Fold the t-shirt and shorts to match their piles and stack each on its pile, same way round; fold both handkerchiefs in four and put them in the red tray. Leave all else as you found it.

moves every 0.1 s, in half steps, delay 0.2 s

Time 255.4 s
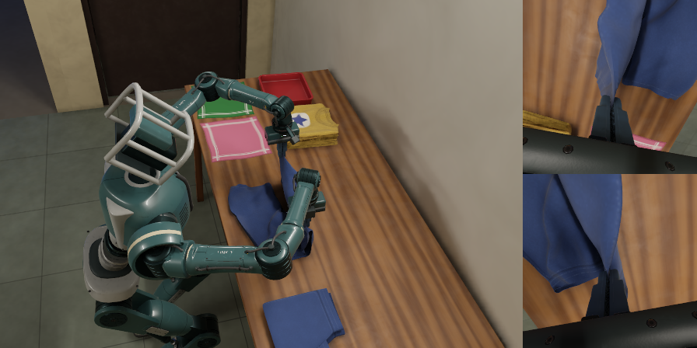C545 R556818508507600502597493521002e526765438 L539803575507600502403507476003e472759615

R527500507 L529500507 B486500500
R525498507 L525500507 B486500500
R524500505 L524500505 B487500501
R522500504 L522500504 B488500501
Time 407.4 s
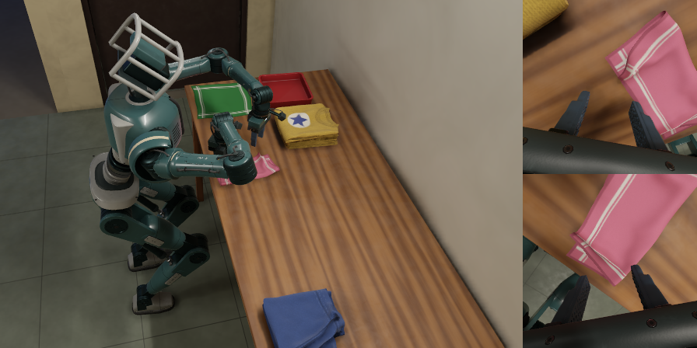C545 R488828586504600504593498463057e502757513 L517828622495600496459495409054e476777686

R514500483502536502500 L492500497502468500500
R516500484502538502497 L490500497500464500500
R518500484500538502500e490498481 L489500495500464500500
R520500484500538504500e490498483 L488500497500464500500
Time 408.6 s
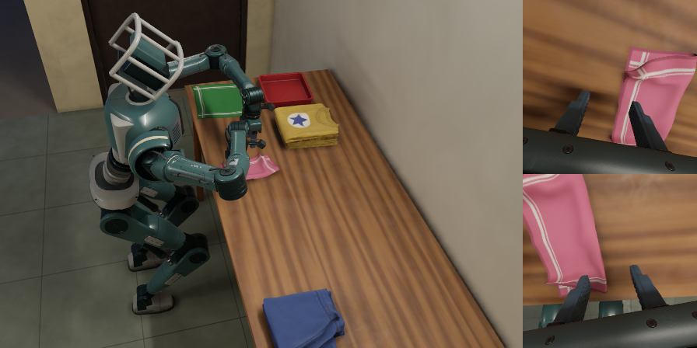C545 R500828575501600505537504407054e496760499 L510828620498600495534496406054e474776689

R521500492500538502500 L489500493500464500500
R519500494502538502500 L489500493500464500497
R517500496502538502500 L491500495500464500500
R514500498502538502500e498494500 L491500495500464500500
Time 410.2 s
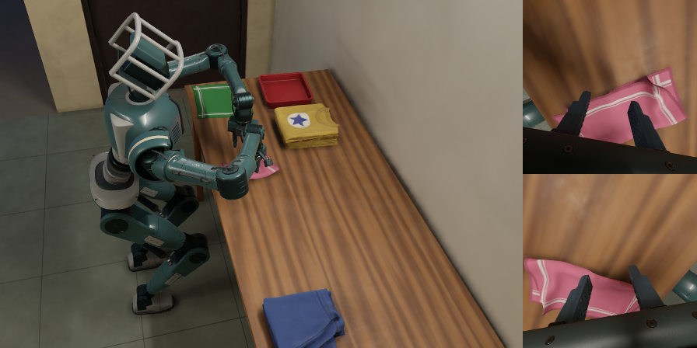C545 R511831576498600505439503421051e497760501 L503831614501600494597498476051e475774688

R502510514500526502500 L499510488500474500500
R502510514500524500500 L499512488498476502500
R500510514500522500500 L499510488498478502500
R500510514500522502500 L498508486500480500500e503486488
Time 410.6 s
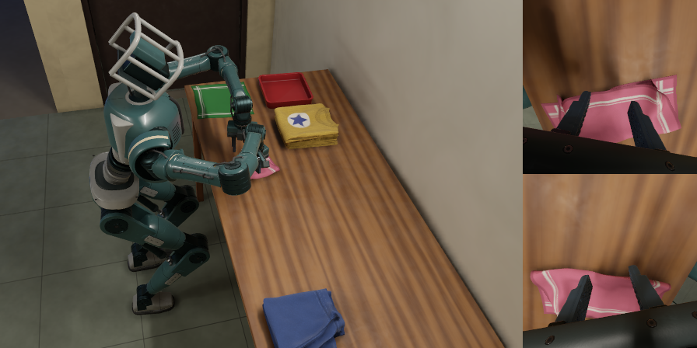C545 R512833579497600505424502435051e499759505 L503833611502600494600498496051e476775686

R500508514502520502500 L489508477500488502500e500416466
R499508512502516502500 L496508485500486502500e482346448
R499506510500514500500 L508502499498480500500e476366449
R499506510500512500500 L510502503498482498500e483432470
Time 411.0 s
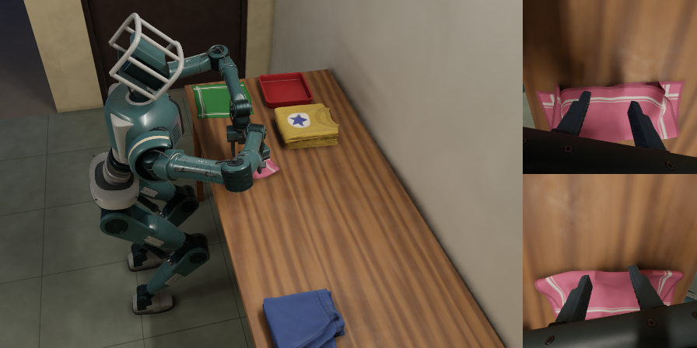C545 R512835582497600506415501448051e501760508 L502835607501600494600499510051e477769682

R501504510500510500500 L502504498498488500500e493468477
R499504506500508500500 L498504496500492500500e493470475
R500504504500506500500 L500502496500494500500e493474477
R500502504500504500500 Le494480483
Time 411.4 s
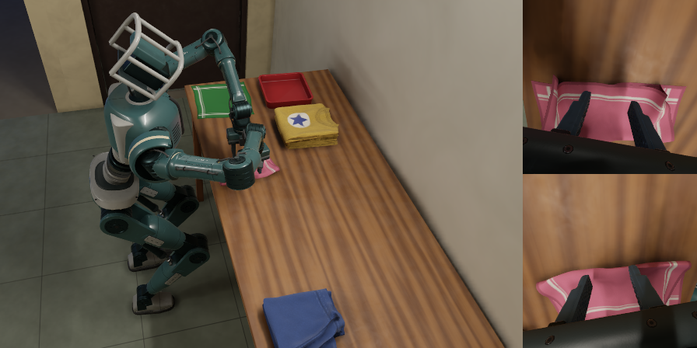C545 R512836584497600506410500456051e502760510 L503836607503600493598499522051e473750674

L500500500500498500500
hold
hold
hold
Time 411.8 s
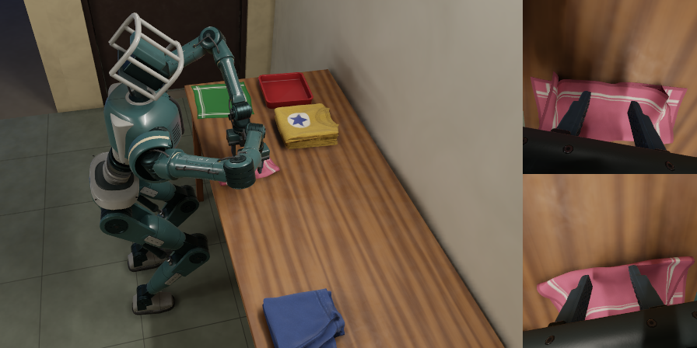C545 R512837585498600506409500459051e502760511 L503837607503600493597499525051e472745670

R498504500500502500500 L500504500
R498508500 L500508500
R500514500500502500500 L500514498500502502500
R500516502500502500500 L500516498
R500518502500504500500 L500518500
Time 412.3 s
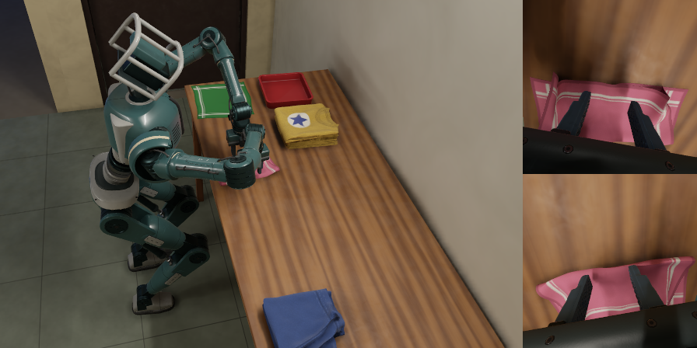C545 R512837585498600506409500459051e502760511 L503837607503600494597499525051e472746670

R500518502 L500518500
R500518502500504500500 L500516498
R500518502 L500516498500502500500
R500516500500502500500 L500514500
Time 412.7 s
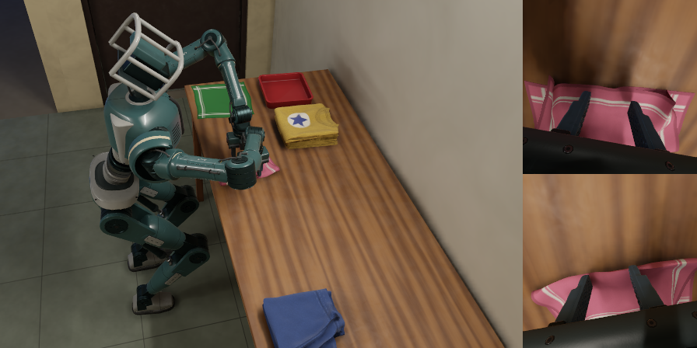C545 R512841585498600506408500461051e503761512 L503841606502600493597500524051e474748669

R500512500500502500500 L500512500
R500508500 L500508500
R500506500500502500500 L500506498
L500504500500500500497
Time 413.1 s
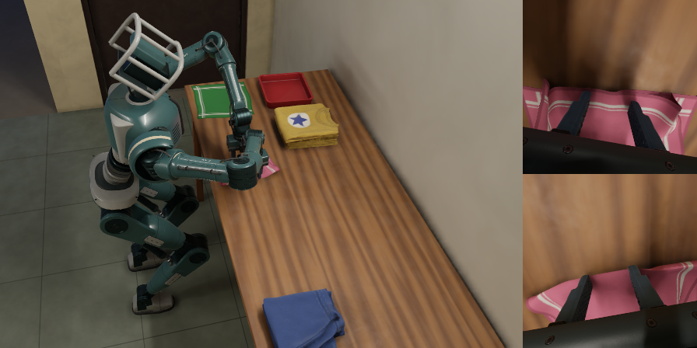C545 R512845585498600506407500463051e504763512 L503844606502600493597500523051e475749668

hold
hold
hold
hold
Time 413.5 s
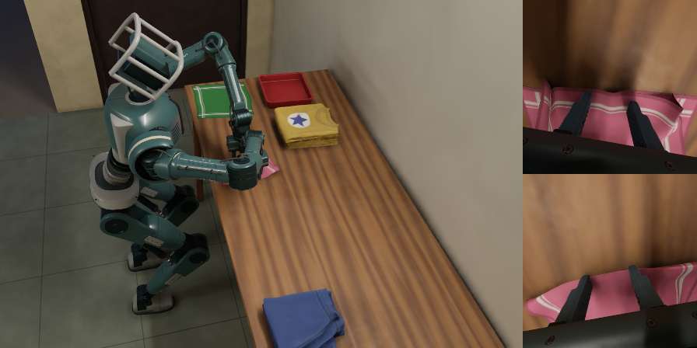C545 R512845585498600506407500464051e504763512 L503844606502600493597500523049e475750668

R500502500 L500504500
R500504500500500500493 L500504500500500500495
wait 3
R502504500500500500494 L500504500500500500494
hold
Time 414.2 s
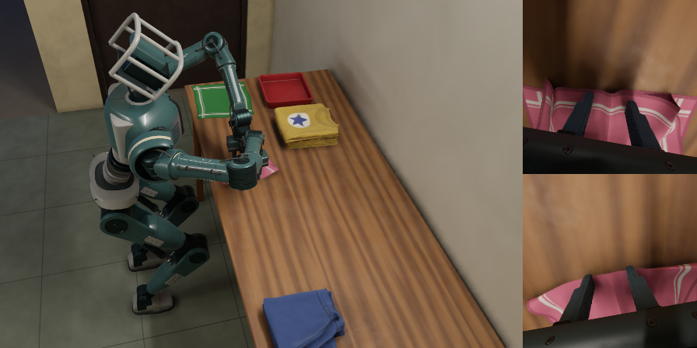C545 R511845585498600506407500464044e504763513 L503844606502600493597500523044e475750668

hold
hold
R500504500500500500493 L500504500500500500494
hold
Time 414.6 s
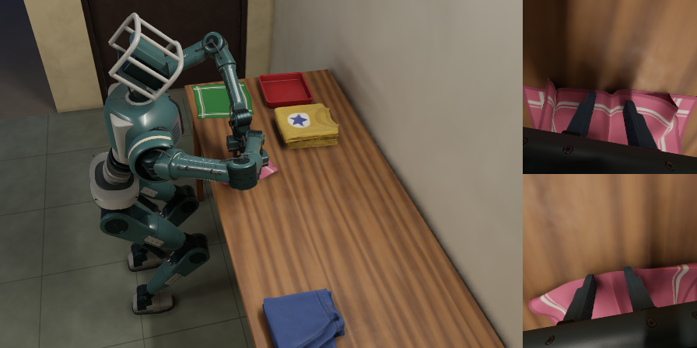C545 R512845585497600506407500464038e504763513 L503844606502600493597499523038e475750668

hold
hold
R500504500500500500494 L500504500500500502493
hold
L500504502500500500500
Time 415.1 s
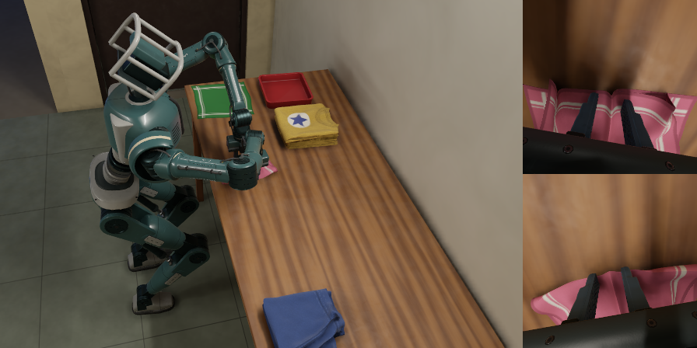C545 R512845585498600506407500464031e504763513 L503844606502600493597499523032e475750668

hold
hold
hold
R498504498500500502493 L500504500500500500493
